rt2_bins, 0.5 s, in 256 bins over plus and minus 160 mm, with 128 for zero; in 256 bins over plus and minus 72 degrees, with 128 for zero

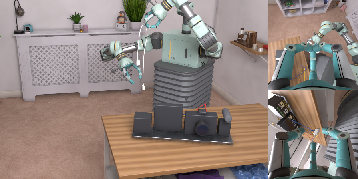R 460 -114 185, 6 67 -74, -99 -4 -12, 56, tips 0 -36 147, 31 18 146, -31 18 147. L 467 -44 531, 24 -67 -70, -50 -71 50, 0, tips 0 8 133, 6 -4 133, -7 -4 133. Base. Camera 1995 964 854, -76 -54 -36, -58 81 2

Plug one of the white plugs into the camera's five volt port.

0 128 128 128 128 128 128 155 128 128 128 128 128 128 128 128 128 128 128 128 128 128 128 233 128 128 128 128 128 128 128 128 128 128 128 128
